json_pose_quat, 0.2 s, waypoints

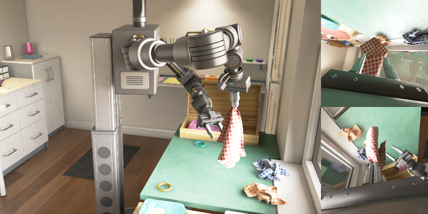R 450 -256 369, 16 30 -94, -88 47 0, 2. L 414 -120 174, 33 -81 -47, 93 38 1, 50. Base. Camera 209 -1473 742, -4 95 -31, 100 4 1
{"right": {"position": [0.450, -0.256, 0.369], "rotation": [0.150, -0.509, 0.843, 0.088], "gripper": 0.002}, "left": {"position": [0.414, -0.120, 0.174], "rotation": [0.427, 0.481, 0.711, -0.283], "gripper": 0.050}, "base": [0.000, 0.000, 0.000]}

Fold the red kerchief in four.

{"right": {"position": [0.454, -0.260, 0.369], "rotation": [0.155, -0.460, 0.871, 0.080], "gripper": 0.003}, "left": {"position": [0.418, -0.119, 0.173], "rotation": [0.446, 0.461, 0.714, -0.282]}}
